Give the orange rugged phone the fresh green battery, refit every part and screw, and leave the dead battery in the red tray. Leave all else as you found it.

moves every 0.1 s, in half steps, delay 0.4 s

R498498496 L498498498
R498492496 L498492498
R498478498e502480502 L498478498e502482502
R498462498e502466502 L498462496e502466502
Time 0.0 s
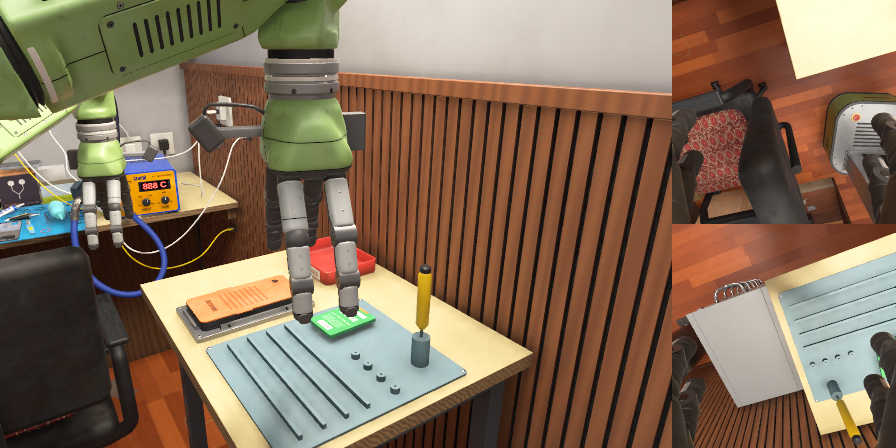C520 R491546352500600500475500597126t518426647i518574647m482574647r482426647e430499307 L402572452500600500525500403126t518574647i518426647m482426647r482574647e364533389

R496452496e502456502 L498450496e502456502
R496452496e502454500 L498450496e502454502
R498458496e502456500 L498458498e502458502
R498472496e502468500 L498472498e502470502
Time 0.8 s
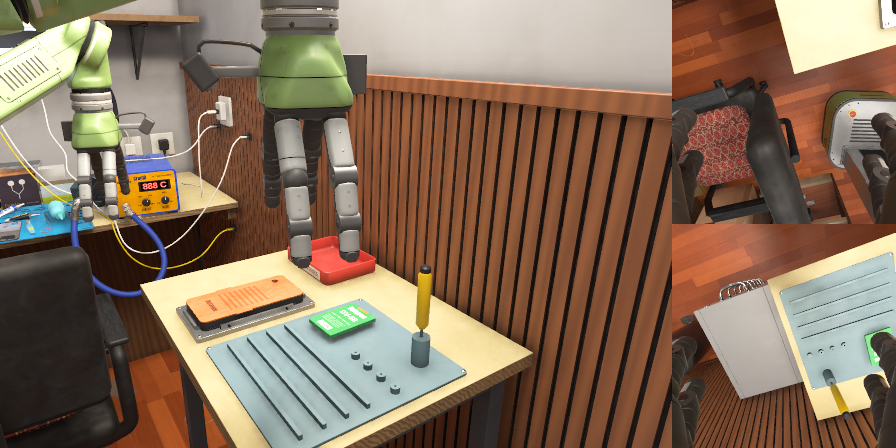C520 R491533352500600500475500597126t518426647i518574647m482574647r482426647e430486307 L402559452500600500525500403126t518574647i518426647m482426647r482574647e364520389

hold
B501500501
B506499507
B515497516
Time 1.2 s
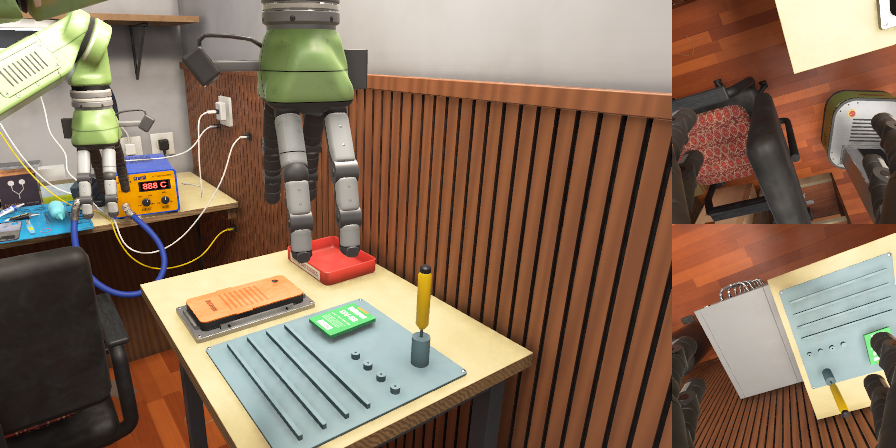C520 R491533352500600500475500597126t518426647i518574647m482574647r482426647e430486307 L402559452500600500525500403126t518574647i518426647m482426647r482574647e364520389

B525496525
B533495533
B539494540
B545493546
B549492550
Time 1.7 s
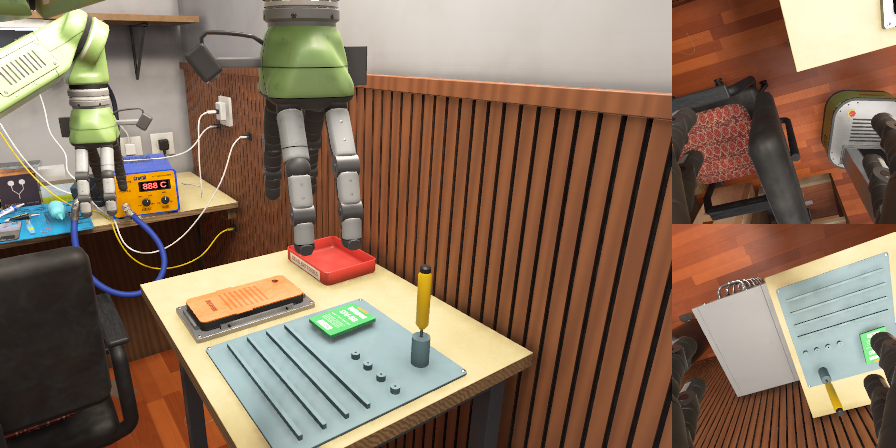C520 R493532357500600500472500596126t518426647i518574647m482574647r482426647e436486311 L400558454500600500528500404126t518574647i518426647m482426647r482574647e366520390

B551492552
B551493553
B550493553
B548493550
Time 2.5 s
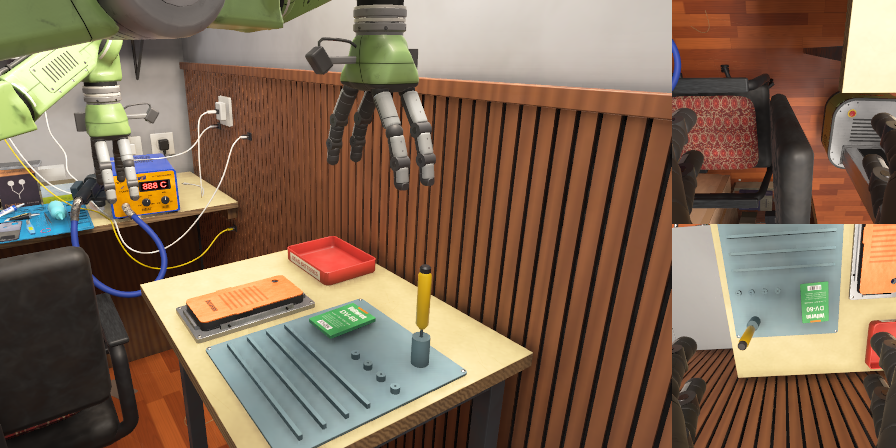C520 R512533402500600500448500585126t518426647i518574647m482574647r482426647e466486342 L397559472500600500552500415126t518574647i518426647m482426647r482574647e379520401

B515498516
hold
hold
hold
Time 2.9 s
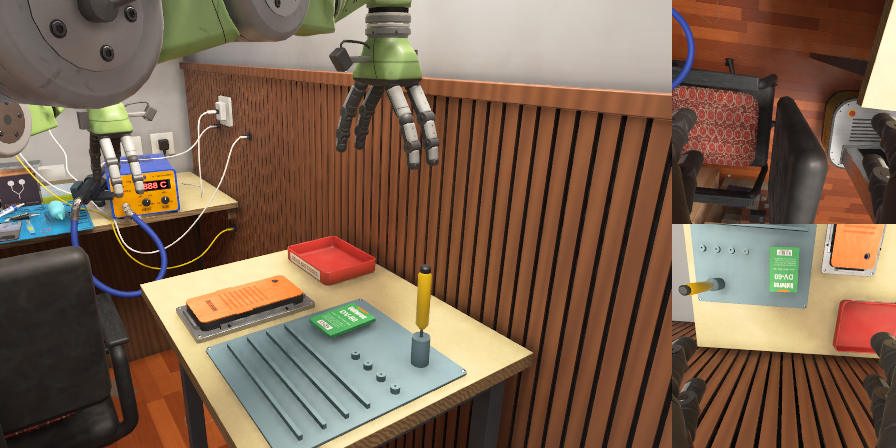C520 R516534425500600500438500579126t518426647i518574647m482574647r482426647e478486359 L394559481500600500562500422126t518574647i518426647m482426647r482574647e384520407

hold
hold
hold
L502500500
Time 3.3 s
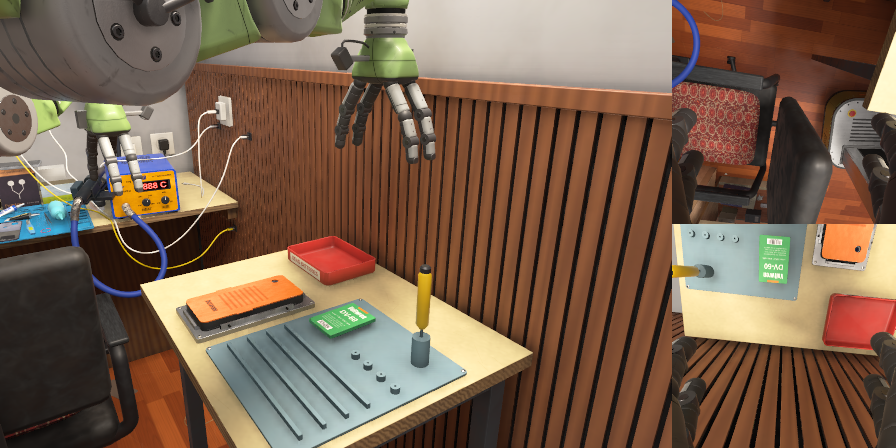C520 R516533430500600500436500577126t518426647i518574647m482574647r482426647e480486363 L392559482500600500564500423126t518574647i518426647m482426647r482574647e385520408

hold
hold
hold
hold
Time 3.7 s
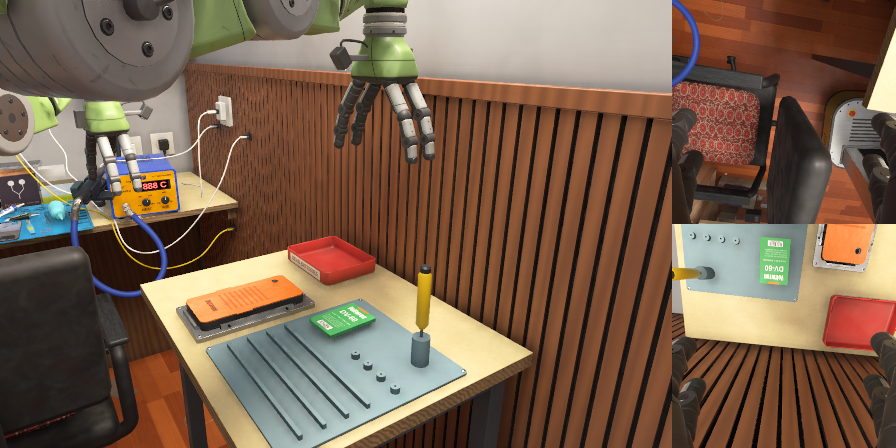C520 R516533430500600500436500577126t518426647i518574647m482574647r482426647e480486363 L392559482500600500564500423126t518574647i518426647m482426647r482574647e385520409

hold
hold
hold
hold
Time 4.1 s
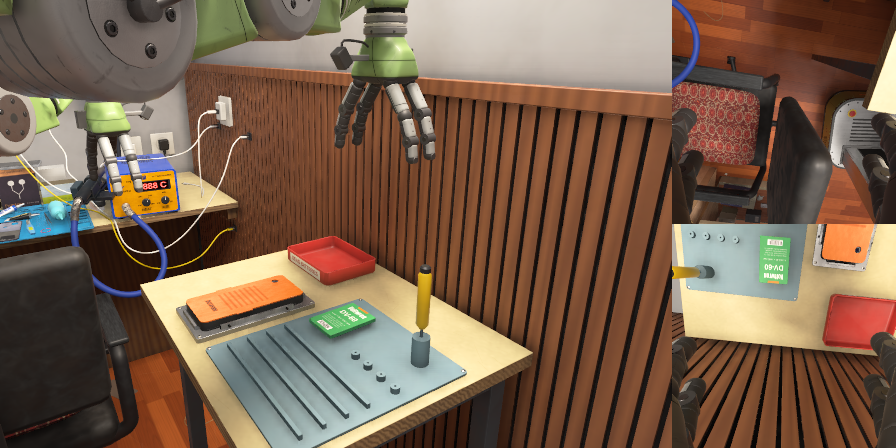C520 R516533430500600500436500577126t518426647i518574647m482574647r482426647e480486363 L392559482500600500564500423126t518574647i518426647m482426647r482574647e385520409

hold
hold
hold
hold
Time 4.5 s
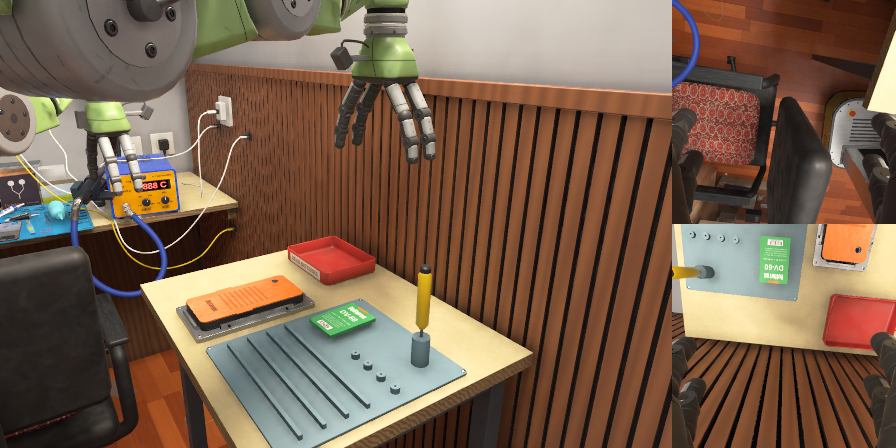C520 R516533430500600500436500577126t518426647i518574647m482574647r482426647e480486363 L393559482500600500564500423126t518574647i518426647m482426647r482574647e385520409

hold
R505516480t500505500i500495500m500495500r500505500 L516502486500518500500t500494500i500506500m500506500r500494500
R509536464t500511500i500489500m500489500r500511500 L535506475500540500500t500489500i500511500m500511500r500489500
R513556446t500511500i500489500m500489500r500511500 L555510461500562500500t500489500i500512500m500512500r500488500
R516562436t500509499i500489499m500489499r500511499 L567514452500578500500t500491500i500511500m500511500r500489500
R520564426500496500500t500507500i500489500m500489500r500511500 L573516448500588500500t500493500i500511500m500511500r500489500
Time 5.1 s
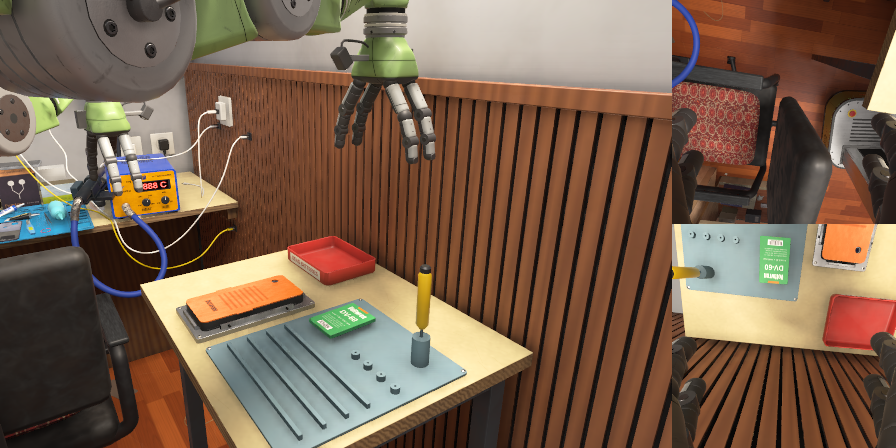C520 R516533430500600500436500577126t518426647i518574647m482574647r482426647e480486363 L393559482500600500563500423126t518574647i518426647m482426647r482574647e385520409

R522556423500492500500t500506500i500489500m500489500r500511500 L575516448500590498500t500495500i500511500m500511500r500489500
R528542417500486500500t500506500i500488500m500488500r500512500 L575518448500590498500t500495500i500510500m500510500r500490500
R532528413500482500500t500506500i500489498m500489498r500511498 L575518448500590500500t500494500i500504500m500504500r500496500
R534516409498478500500t500507500i500489494m500489494r500511494 L577518448500590500500t500492500i500503500m500503500r500497500
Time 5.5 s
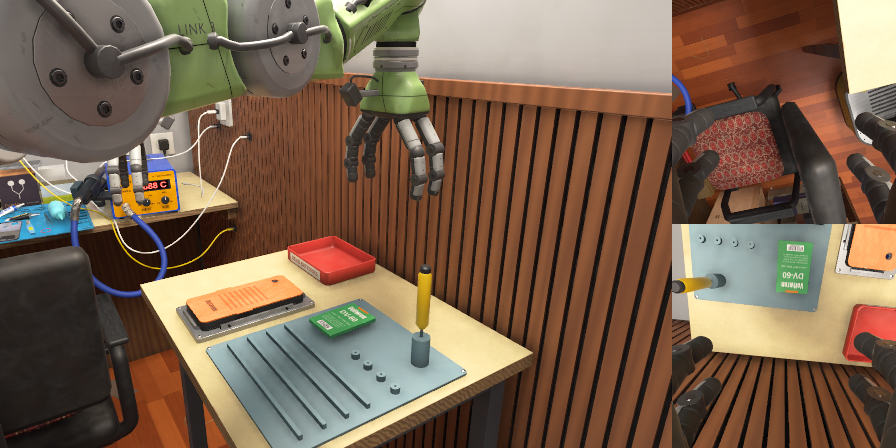C520 R519545419500600500436500577104t518440647i518559647m482559647r482441647e480497355 L405562474499600500519500402103t518560647i518441647m482441647r482559647e388521403

R534508411498478500500t500508500i500488488m500488488r500512488 L577516448500588498500t500498500i500509500m500509500r500492500
R528502429500480500500t500509498i500487486m500487486r500513486 L575516448498588498500t500483499i500532495m500532495r500468495
R521500449500486500500t500509495i500489490m500489490r500511490 L573518450498590500500t500499500i500499500m500499500r500501500
R511498472498492500500t500509491i500490495m500490495r500510495 L575518450500590500500t500500499i500491500m500491500r500509500
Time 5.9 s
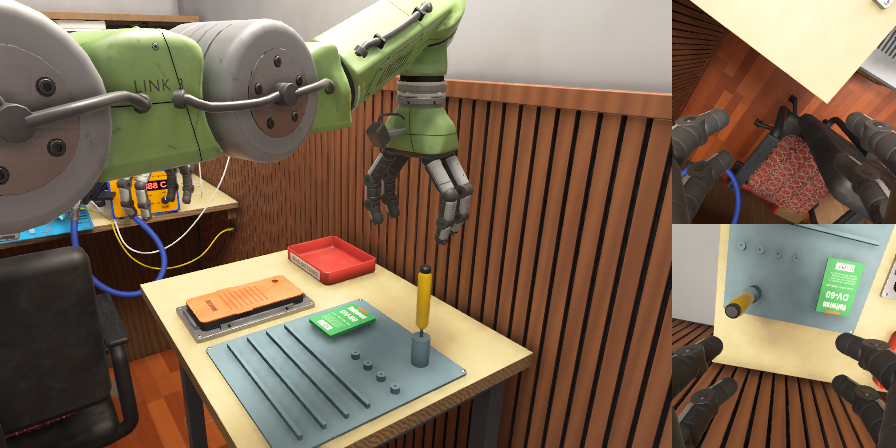C520 R526554401500600501427499569082t518447647i518545646m482545646r482455646e479507343 L421566463499600500454500411086t518553647i518451647m482451647r482549647e391522395

Rt500510487i500492498m500492498r500508498 L575518450500588498500t500506500r500517501
Rt500511489 L575518450498588498500
Rt500509493 L575518450498590498500
Rt500508497i500499500m500499500r500501500 L575516450500590498500
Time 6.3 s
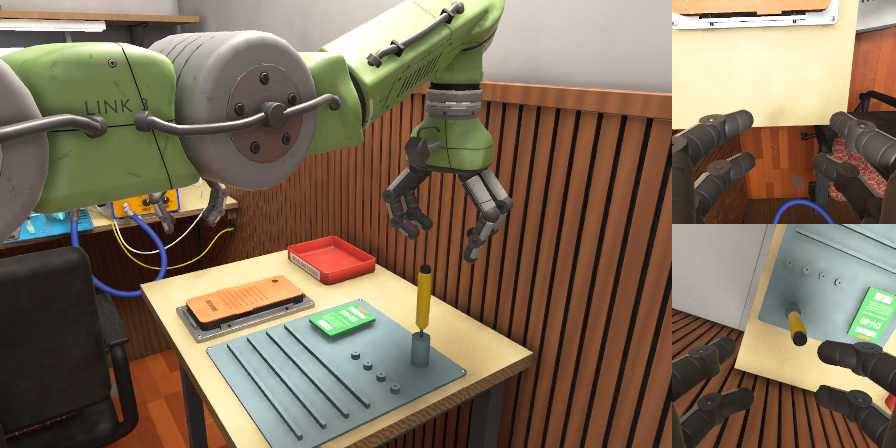C520 R531555388500600501419499559055t518459643i518530632m482530632r482470632e479509333 L438570453499600500409499459063t518544647i518464646m482464646r482536646e394523391

Rt500498502i500496499m500496499r500504499 L573516448500590498500
Rt500508496i500485493m500485493r500515493 L571516450500586498500
Rt500502499i500498500m500498500r500502500 L569516452500582498500
Rt500504499i500504502m500504502r500496502 L555512463500566498500
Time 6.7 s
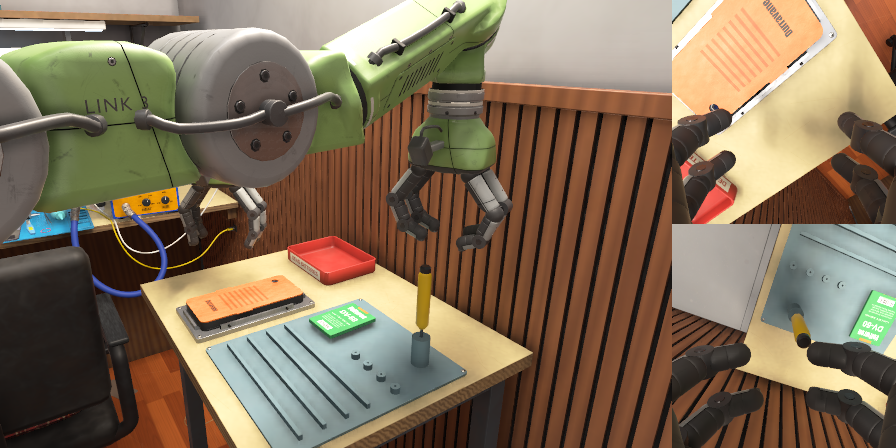C520 R531554388500600500419500558036t518471631i518523630m482523630r482477630e479509333 L454574442499600500403499524079t518548647i518453646m482453646r482548646e398523390

L537506475500546498500
L518502486500524498500
L504500494
Ri500501500m500501500r500499500 Le502476502
